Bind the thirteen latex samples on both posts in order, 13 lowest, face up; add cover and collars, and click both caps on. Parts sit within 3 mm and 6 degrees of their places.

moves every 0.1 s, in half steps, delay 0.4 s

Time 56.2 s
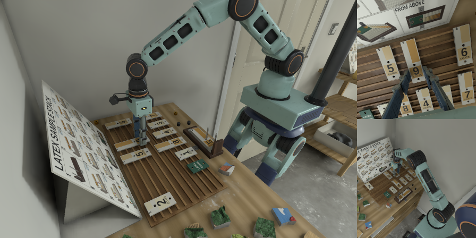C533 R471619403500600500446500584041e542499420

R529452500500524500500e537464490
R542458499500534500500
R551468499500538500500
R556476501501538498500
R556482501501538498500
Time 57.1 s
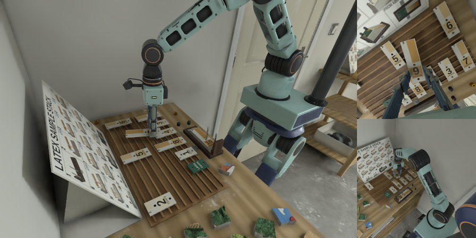C533 R483607404499600500475500597041e554487418

R558482502501538498500
R557482499499538497500
R557480499501538498500
R559480500501538498500
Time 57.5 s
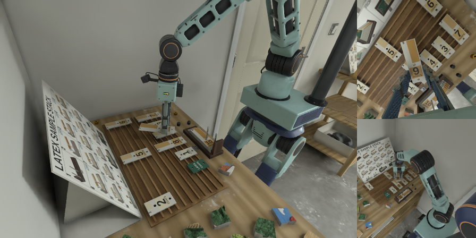C533 R497603404499600500508500600041e565480417

R559482500501538498500
R559484500500538500500
R559484500500538500500
R559486500501538498500
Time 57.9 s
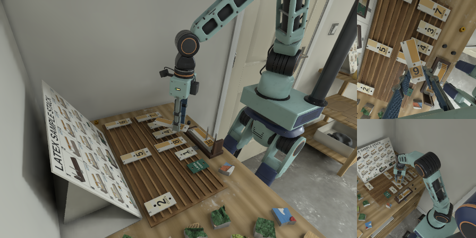C533 R508599404499600500533500594041e575474419

R559490500501538498500
R559492500501538498500
R559492500501536498500
R547494499501528498500
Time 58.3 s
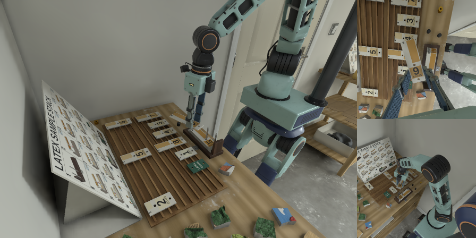C533 R523595404499600500561501579041e586468423

R533498499501520498500
R517498501498512499500
hold
R500500500
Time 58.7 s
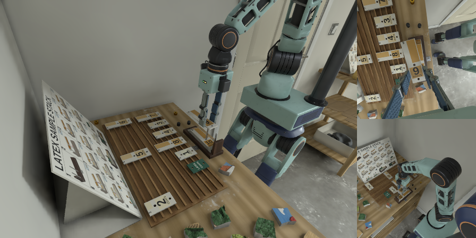C533 R535593405499600501580500560041e595464429

hold
hold
hold
R505514494
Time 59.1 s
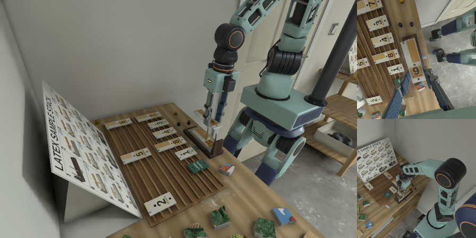C533 R538592405500600500584500554041e597463432

R508526486
R507528490503500499500
R502522496
R500520500
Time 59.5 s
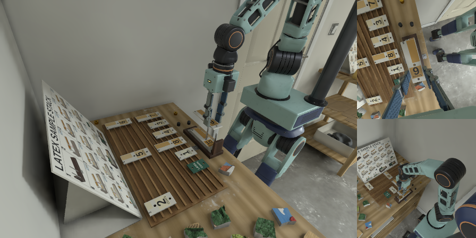C533 R538593404500600500584500554041e597463432

R500520500
R500528500
R500534500e487512470
R500538500e485514469
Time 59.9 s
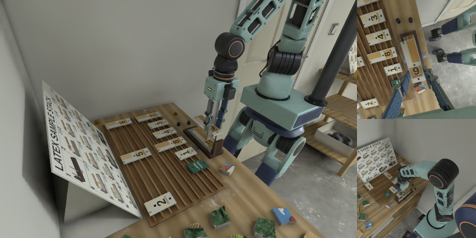C533 R540599403500600501584499554041e596465426

R501538498499500502500e483516470
R500538500
R500536500
R501528498
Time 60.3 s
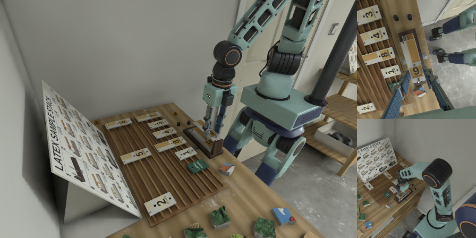C533 R540605403500600501584499554041e593467421

R501516498
R500506500
hold
hold
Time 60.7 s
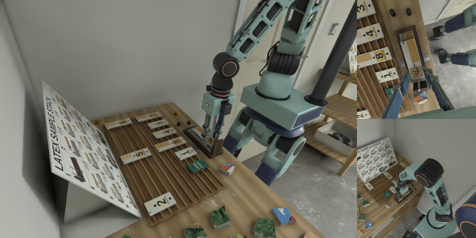C533 R540613403500600501584500554041e589470415

R500500500500500500514
hold
hold
hold
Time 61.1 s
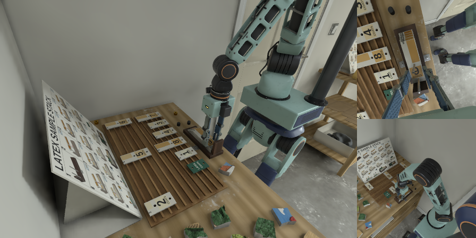C533 R540614403500600500584500554041e587471414

hold
hold
R500482500500494500500
R500464500500484500500
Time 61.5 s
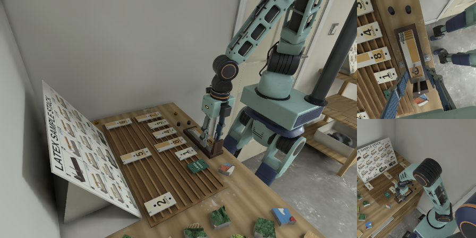C533 R540614403500600500584500554055e587471414

R500454500500474500500
R500454500500468500500
R500454500500464500500
R500456500501462498500
R493458501503462499500
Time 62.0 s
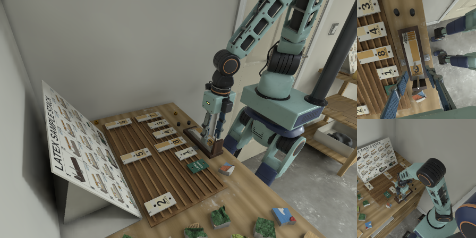C533 R540609403500600500580500560055e589469417

R484462502502462501500
R471474502500464500500
R461488504500464500500
R454498506500462500500
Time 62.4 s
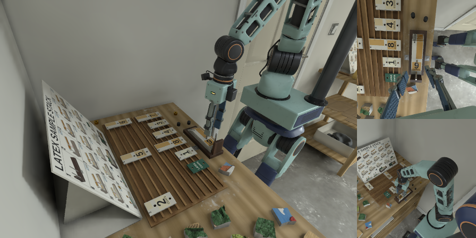C533 R539599403500600500560500580055e593465426

R454504506500462500500
R455510504500464500500
R456516505500462500500
R458522505500464500500
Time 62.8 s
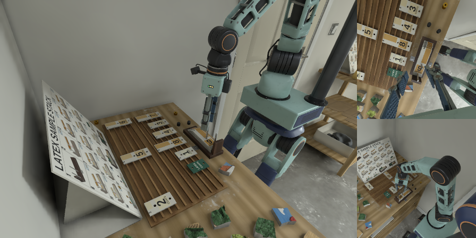C533 R532594403500600500535500594055e592464429

R459524504499462502500
R462526503499462502500
R463528505500462500500
R463530505500464500500
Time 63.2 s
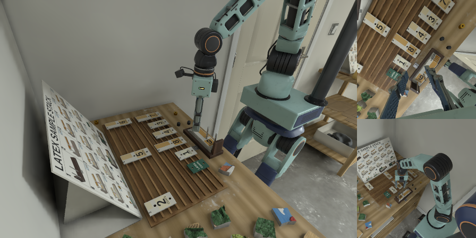C533 R523597404500600500508500600055e585467425

R465530504499464502500
R471532502499462502500
R475536502499464502500
R481534503500470500500
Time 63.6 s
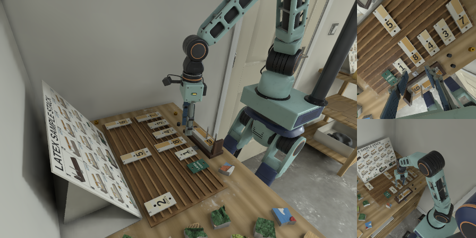C533 R514603405501600500479500598055e576471422

R490528502500476500500
R497516501499486502500
hold
hold
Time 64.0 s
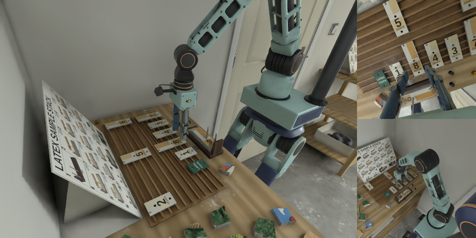C533 R508610406501600500454500589055e567476421

hold
R500512500
R501522498
R501526498
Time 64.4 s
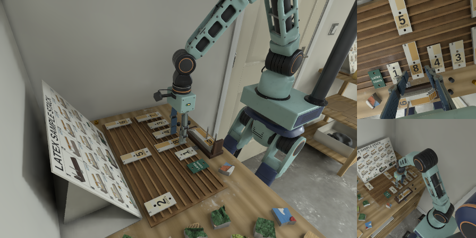C533 R508613406500600500446500584055e564478421

R501520498
R500512500
hold
hold
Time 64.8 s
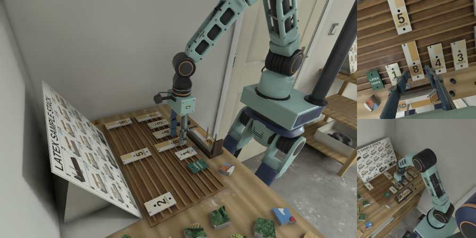C533 R508616406500600500446500584055e563479421

R501500498500500500477
hold
R500500500
hold
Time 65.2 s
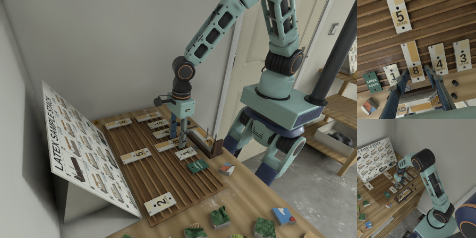C533 R508619406500600500446500584055e561480420

hold
hold
hold
hold
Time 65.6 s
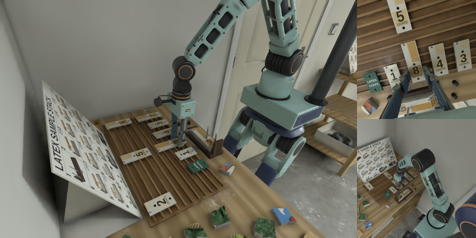C533 R508619405500600500446500584041e562480420

R502484501500504500500
R504468500500512500500
R507462499500522500500
R509466500500532500500
R513470499501536498500
R515470500501538498500e535486491
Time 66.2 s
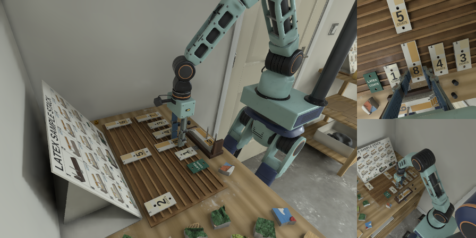C533 R508618406500600500447500585041e562480420

R518470499500538500500
R521472498500538500500
R522474499500538500500
R522476499500536500500
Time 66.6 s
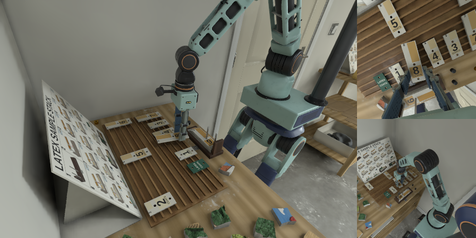C533 R510610405500600500466500594041e568476421

R522474499501536498500
R524476500501536498500
R525478498500538500500
R527478499500538500500
